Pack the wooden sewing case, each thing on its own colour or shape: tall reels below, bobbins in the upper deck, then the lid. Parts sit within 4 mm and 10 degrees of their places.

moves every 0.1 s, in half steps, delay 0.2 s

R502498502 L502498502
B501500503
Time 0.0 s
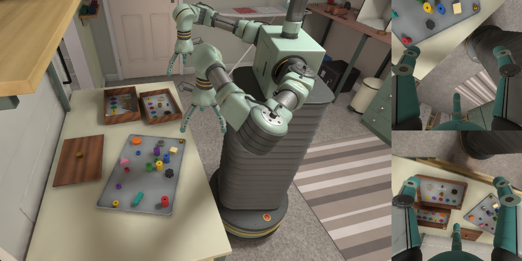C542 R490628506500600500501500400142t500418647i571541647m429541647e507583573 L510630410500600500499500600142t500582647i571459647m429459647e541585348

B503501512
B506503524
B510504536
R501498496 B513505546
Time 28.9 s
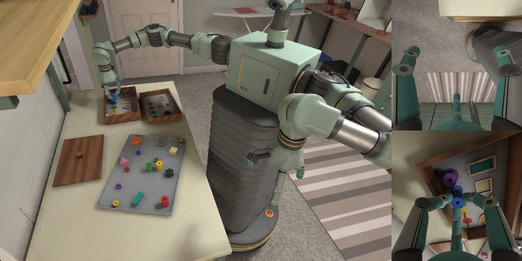C542 R390674518500600500585500448022t500483647i517510646m483510647e456600540 L558630347500600500431500572142t500582647i571459647m429459647e622585322

R502510500
R502510500
R504510501
R504508501
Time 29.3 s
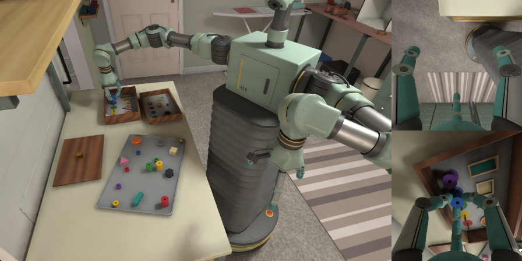C542 R390676518500600500586500448022t500482647i517510646m483509647e456600540 L558630347500600500431500572142t500582647i571459647m429459647e622585322

hold
hold
hold
hold
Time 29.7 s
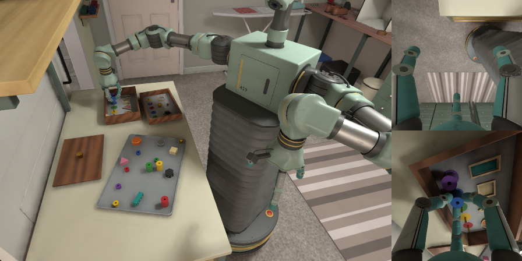C542 R390678518500600500586500448022t500482647i517510646m483509647e456601539 L558630347500600500431500572142t500582647i571459647m429459647e622585322

Rt500504499i495497498m506497498
Rt500501500i499500500m501500500
Rt500499500i501501500m499501500
Rt500498500i502501500m498501500
Rt500496499i503502499m497502499
Rt500495499i504502499m497502499
Rt500496500i502501500
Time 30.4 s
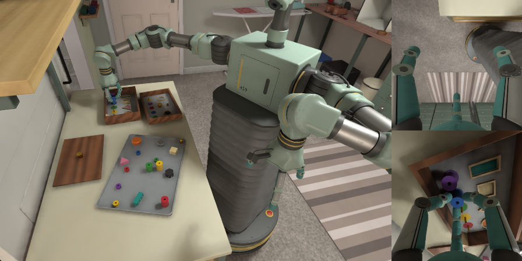C542 R390678518500600500586500448026t500481647i518511647m481511647e456601539 L558630347500600500431500572142t500582647i571459647m429459647e622585322

Rm499501500
Rt500495500i503502500m497502500
R502494498t500496500i503502500
R502490498
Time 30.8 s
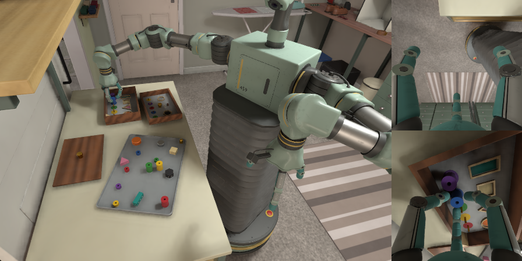C542 R390678518500600500586500448034t500475647i521513646m478512646e456601539 L558630347500600500431500572142t500582647i571459647m429459647e622585322

R502484498
R504476499
R504466499
R512460489t500499500i501500500m499501500
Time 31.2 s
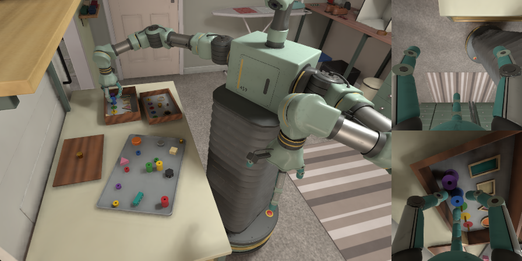C542 R390677518500600500586500448040t500472647i524514646m476514646e456601539 L558630347500600500431500572142t500582647i571459647m429459647e622585322

R520460468500498500500
R536464442500496500500
R554472412500494500500
R568478388500490500500
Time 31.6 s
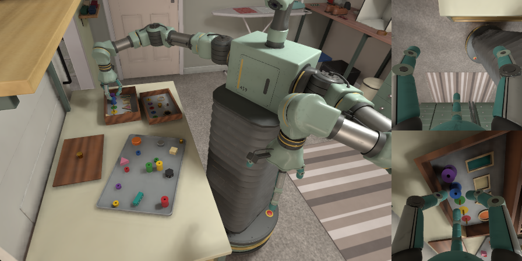C542 R392672515500600500586500449042t500471647i525514646m475515646e456599541 L558630347500600500431500572142t500582647i571459647m429459647e622585322

R575486375500488500500
R580492369500484500500
R580496368500484498500
R580496368500482500500
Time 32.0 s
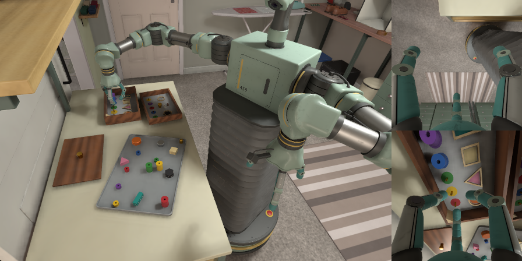C542 R402669498500600500588501453042t500471647i525514646m475515646e457599541 L558630347500600500431500572142t500582647i571459647m429459647e622585322

R581496366498482500500
R580496368498482500500e466498439
R582496368498480498500e463500426
R580496368500480500500
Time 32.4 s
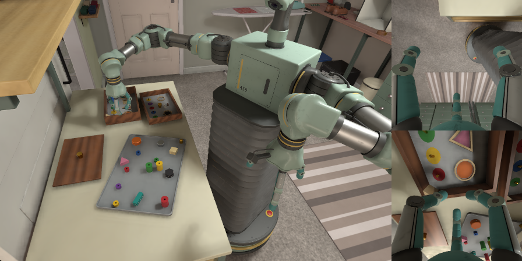C542 R414669476499600500593501462042t500471647i525514646m475515646e453599536 L558630347500600500431500572142t500582647i571459647m429459647e622585322

R580496368500480500500
R580496368500480500500
R580496368498480500500
R580498369498480500500
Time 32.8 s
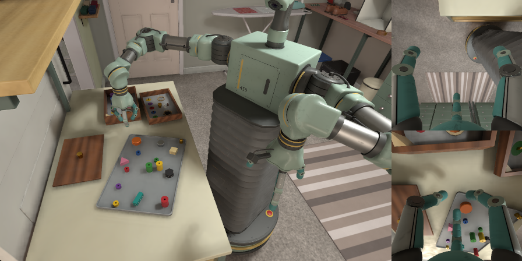C542 R426669455500600500596501472042t500471647i525514646m475515646e448600524 L558630347500600500431500572142t500582647i571459647m429459647e622585322

R580498369500482500500
R580498369500482498500
R580496368500484498500
R578498369498484500500
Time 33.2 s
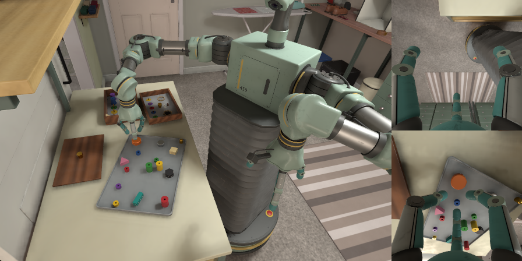C542 R438669434500600500598500483042t500471647i525514646m475515646e443601506 L558630346500600500431500572142t500582647i571459647m429459647e622585322

R578502371498486500500
R572510383498488500500
R559518403
R544522431500494500500
